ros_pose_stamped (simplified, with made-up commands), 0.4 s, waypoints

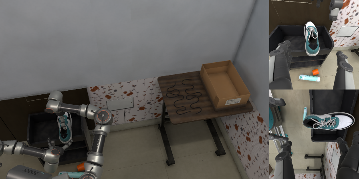R 616 -217 652, 0 0 -100, 99 -13 0, 126, tips 0 -76 145, 23 102 129, 0 74 147, -23 102 129. L 497 -152 568, 85 -31 -42, -34 -94 0, 126, tips 0 76 145, 23 -74 147, 0 -74 147, -23 -74 147. Base. Camera -541 -318 2212, 60 -22 -77, -36 -93 -2
right_pose: {position: {x: 0.6160, y: -0.2171, z: 0.6521}, orientation: {x: -0.751, y: -0.661, z: -0.001, w: 0.001}}
right_gripper: {position: 0.1261}
right_thumb: {thumb_x: 0.0000, thumb_y: -0.0756, thumb_z: 0.1450}
right_index: {index_x: 0.0230, index_y: 0.1023, index_z: 0.1291}
right_middle: {middle_x: 0.0000, middle_y: 0.0738, middle_z: 0.1467}
right_ring: {ring_x: -0.0230, ring_y: 0.1023, ring_z: 0.1291}
left_pose: {position: {x: 0.4971, y: -0.1516, z: 0.5679}, orientation: {x: 0.832, y: -0.143, z: 0.528, w: 0.093}}
left_gripper: {position: 0.1261}
left_thumb: {thumb_x: 0.0000, thumb_y: 0.0757, thumb_z: 0.1449}
left_index: {index_x: 0.0230, index_y: -0.0741, index_z: 0.1465}
left_middle: {middle_x: 0.0000, middle_y: -0.0741, middle_z: 0.1466}
left_ring: {ring_x: -0.0230, ring_y: -0.0741, ring_z: 0.1466}
base: {forward: 0.0000, left: 0.0000, turn_left: 0.000}

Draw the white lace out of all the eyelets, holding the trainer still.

right_pose: {position: {x: 0.6162, y: -0.2172, z: 0.6196}, orientation: {x: -0.751, y: -0.661, z: -0.001, w: 0.001}}
right_thumb: {thumb_x: 0.0000, thumb_y: -0.0753, thumb_z: 0.1451}
right_middle: {middle_x: 0.0000, middle_y: 0.0736, middle_z: 0.1468}
left_pose: {position: {x: 0.4973, y: -0.1516, z: 0.5347}, orientation: {x: 0.832, y: -0.143, z: 0.528, w: 0.093}}
left_thumb: {thumb_x: 0.0000, thumb_y: 0.0758, thumb_z: 0.1449}
base: {forward: 0.0000, left: 0.0001, turn_left: 0.000}
